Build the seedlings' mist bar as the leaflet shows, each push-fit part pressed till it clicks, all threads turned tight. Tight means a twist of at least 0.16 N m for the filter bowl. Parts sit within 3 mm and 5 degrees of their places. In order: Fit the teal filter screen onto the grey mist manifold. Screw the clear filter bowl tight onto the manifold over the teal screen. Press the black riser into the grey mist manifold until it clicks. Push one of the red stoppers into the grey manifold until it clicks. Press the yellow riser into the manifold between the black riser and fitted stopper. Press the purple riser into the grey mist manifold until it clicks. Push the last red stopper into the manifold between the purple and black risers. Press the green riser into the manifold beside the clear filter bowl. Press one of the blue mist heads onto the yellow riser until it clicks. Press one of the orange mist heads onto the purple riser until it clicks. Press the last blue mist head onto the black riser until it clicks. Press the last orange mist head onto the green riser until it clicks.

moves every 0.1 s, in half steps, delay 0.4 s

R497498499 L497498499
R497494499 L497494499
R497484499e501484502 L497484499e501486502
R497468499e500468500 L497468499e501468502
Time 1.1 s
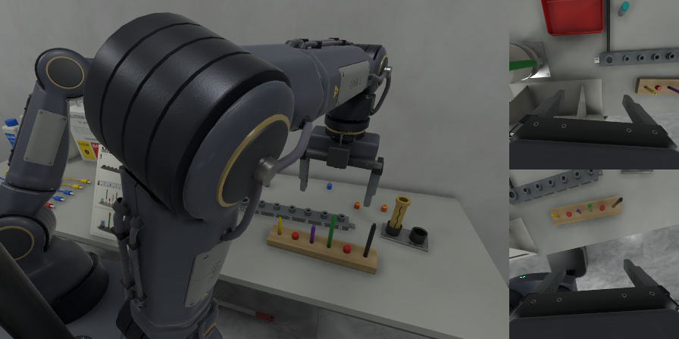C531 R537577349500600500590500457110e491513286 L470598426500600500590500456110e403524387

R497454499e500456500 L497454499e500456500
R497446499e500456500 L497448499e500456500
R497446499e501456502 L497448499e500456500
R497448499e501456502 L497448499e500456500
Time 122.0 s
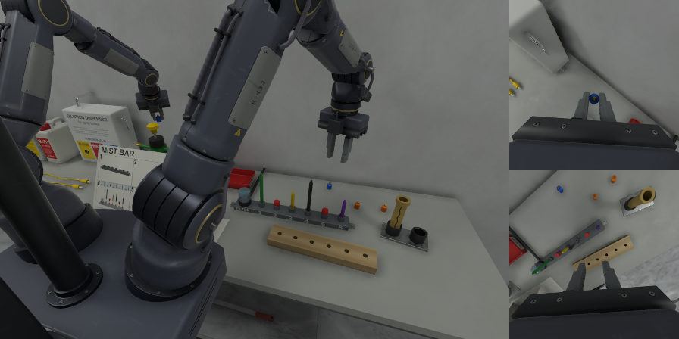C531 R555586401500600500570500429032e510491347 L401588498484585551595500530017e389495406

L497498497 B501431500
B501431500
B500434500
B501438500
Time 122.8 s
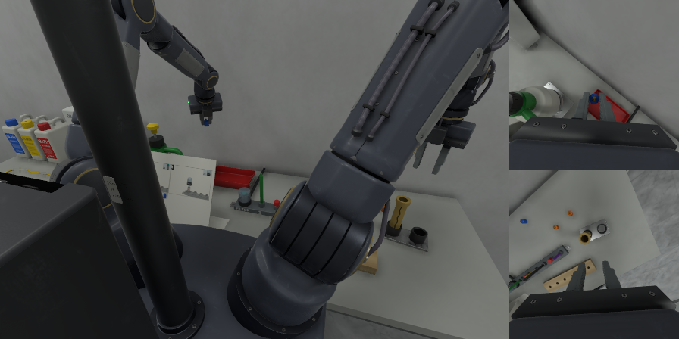C531 R609586385500600501570501429032e561491332 L455588481484585551595500530017e439495391

B500483499
hold
hold
hold
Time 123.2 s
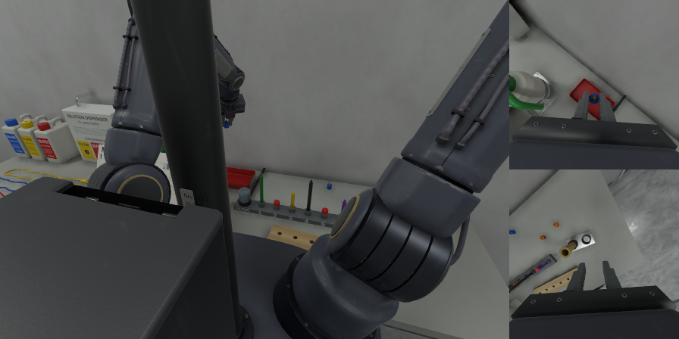C531 R627586379500600501570501429032e580491326 L474588476484584551595500530017e459495385

hold
hold
hold
hold
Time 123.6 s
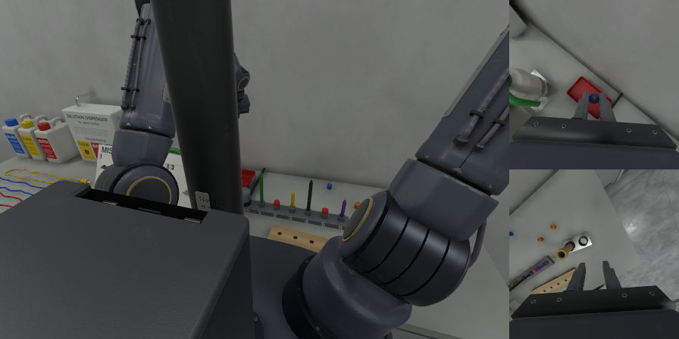C531 R629586378500600501570501428032e584491325 L476588475484585551595500530017e463495384

L514506483500504500500
L531512465500510500500
L548520447500516500500
L560524437500520500500
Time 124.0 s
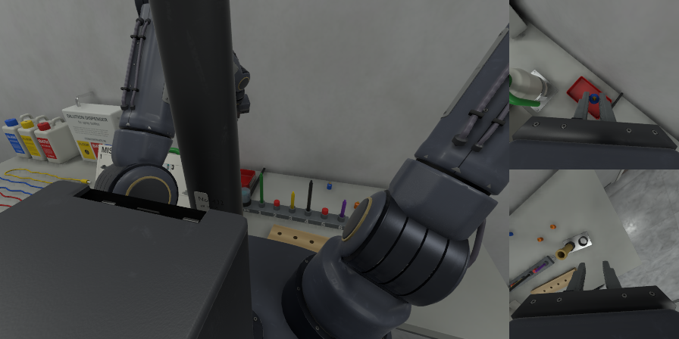C531 R630586378500600501570501428032e584491325 L476588475484585551595500530017e463495383

L568530428500522500500
L573532425500522500500
L573532425500524500500
L575532424500524500500
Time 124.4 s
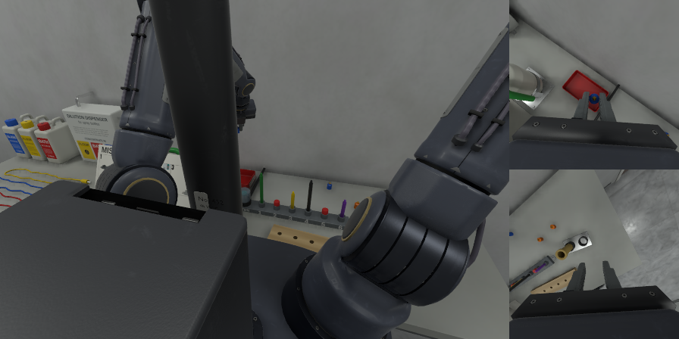C531 R630586378500600501570501428032e584491325 L484591467488585552597500522017e465493381

L574530422497524499500
L573530425497522499500
L573530425499524498500
L574532422500524500500
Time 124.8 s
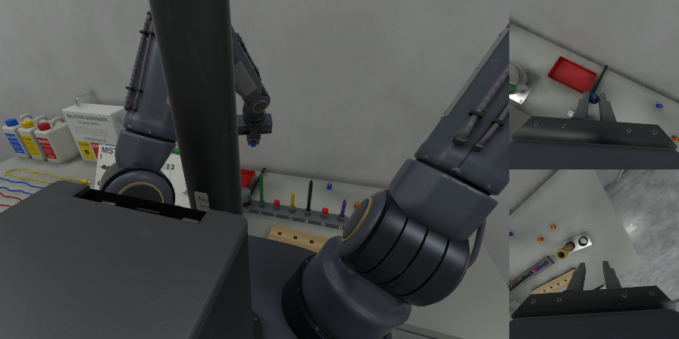C531 R630586378500600501570501428032e584491325 L500598452497584554600500505017e474492374

L574534422500524500500
L570538428500522500500
L552546444500518500500
L534552462500512500500
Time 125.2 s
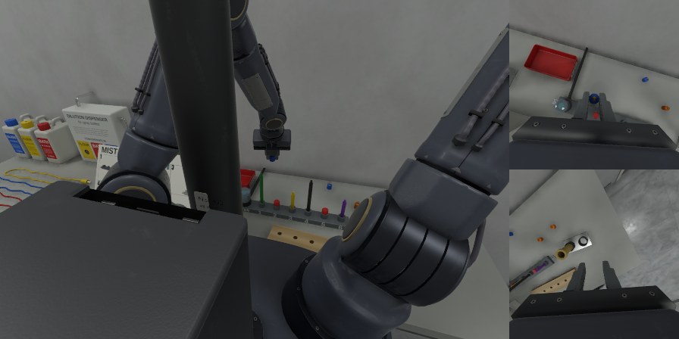C531 R630586378500600501570501428032e584491325 L515604436506585553599500488017e484493366

L515544483499506498500
L504530492
L497518497
L497508499
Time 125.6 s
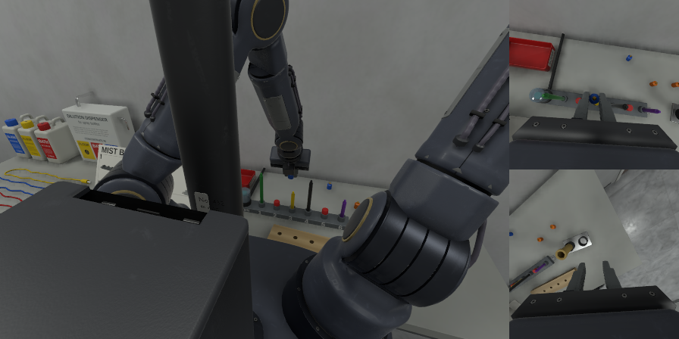C531 R630586378500600501570501428032e584491325 L529614423513585551597501474017e498497355

hold
hold
hold
L497508499
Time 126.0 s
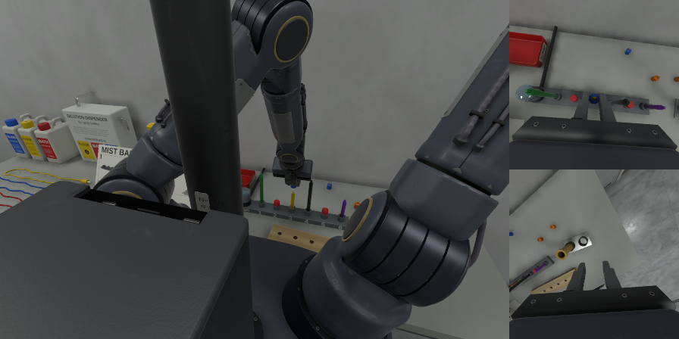C531 R630586378500600501570501428032e584491325 L530620422515585551596500473017e506503352

L497518497498500501500
L497522499
L497522499
L497522499
L497524499
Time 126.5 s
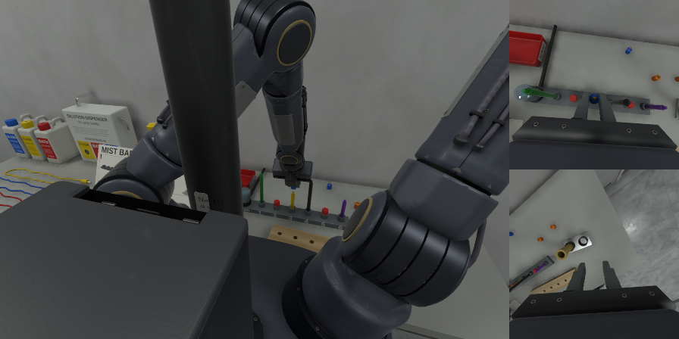C531 R630586378500600501570501428032e584491325 L530621422515585551596500473017e507505352

L497530499
L497536499
L497530499
hold
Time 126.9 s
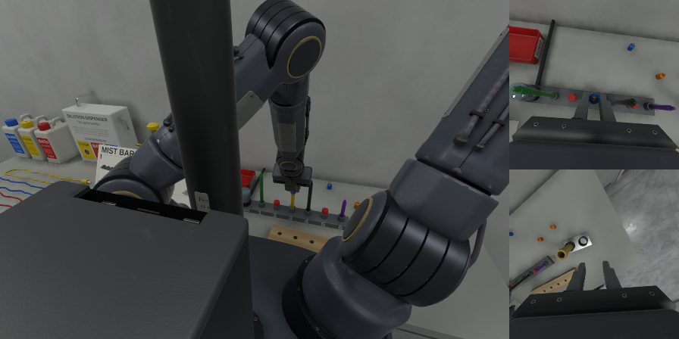C531 R630586378500600501570501428032e584491325 L530625422514585550596500473017e511509352

hold
L497510499
L497498499
L497496499
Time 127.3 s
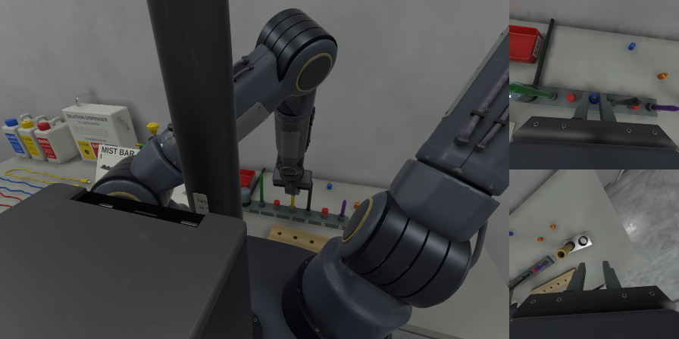C531 R630586378500600501570501428032e584491325 L530628422514584552596500473018e515512350

hold
hold
hold
L497498499500500500521
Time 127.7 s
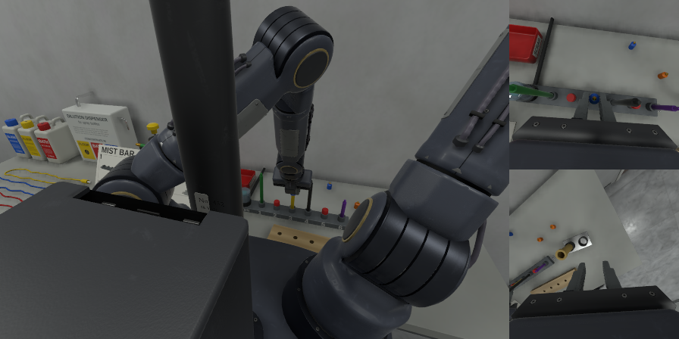C531 R630586378500600500570501428032e584492325 L530628422514585550596500473017e514512351

hold
hold
hold
L497500499
hold
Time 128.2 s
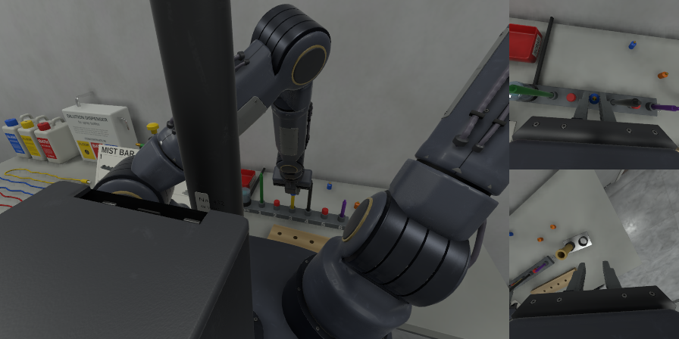C531 R630586378500600501570501428032e584491325 L530628422514585550596500473017e513511352

hold
hold
hold
R492512515500500500507 L497470499
R484528535 L494440500
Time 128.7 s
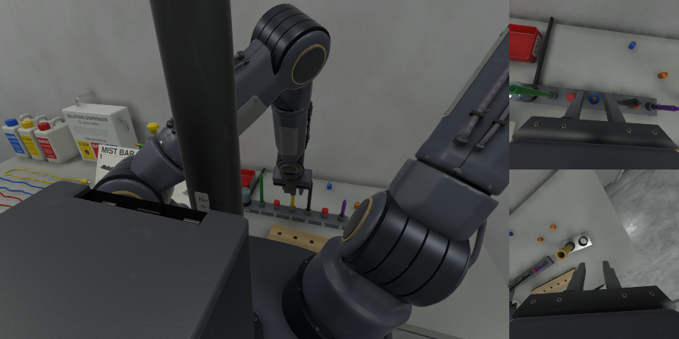C531 R630586378500600501570501428032e584491325 L530628422514585550596500473038e513511352

R476544556499500498500 L480420502496500501500e402420541
R473556567 L458418507492500502500e372418561
R468564577 L430428516490500503500e356430570
R468566579 L405446519487500504500e356450568
R466570580 L393458521485500505500
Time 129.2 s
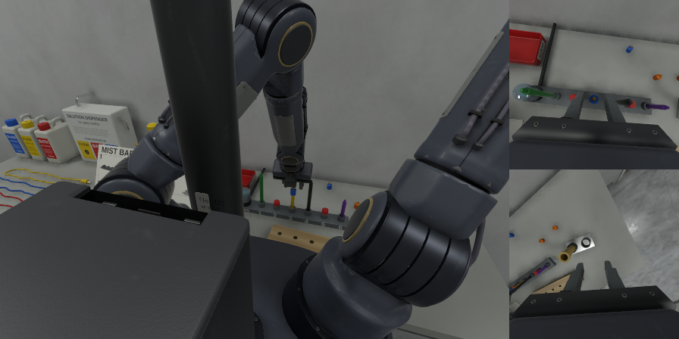C531 R628590383500600500570501428039e585493328 L530620422514586550596500473038e507505353

R468572577 L391466521484500503500
R470574572 L391472522485500505500
R472578572 L388472523485500505500
R472582570 L388474523485500505500
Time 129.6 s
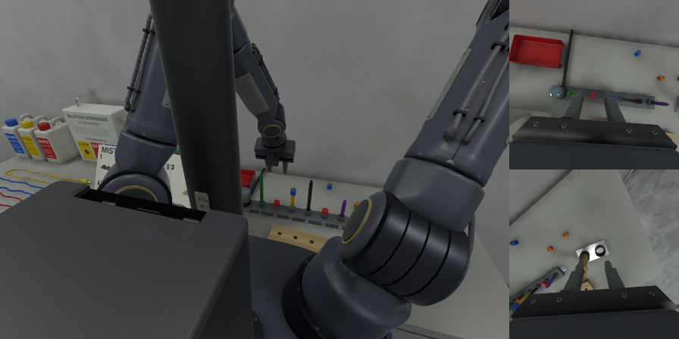C531 R622604400500600500570500428039e587500342 L514606425512590543596500473038e479490366

R474580565 L388476523485500505500
R481578548 L390478522485500505500
R488572529 L388478523485500505500
R495554512 L388478523485500505500
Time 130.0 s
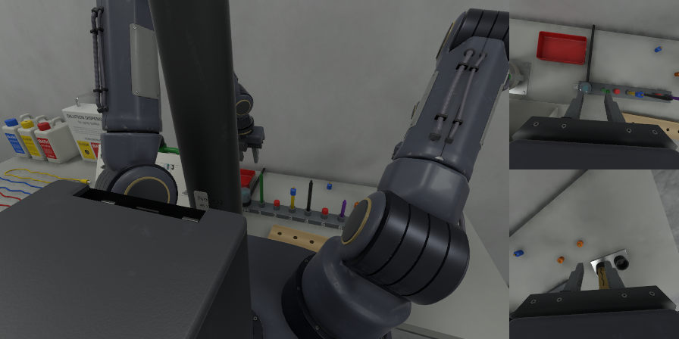C531 R616621415500600500570500428039e587512358 L491600430509594533596500473038e451487373

R497534503 L388476523485500505500
R499516498 L390476522485500505500
R499508498 L390476522485500505500
L390478522485500505500
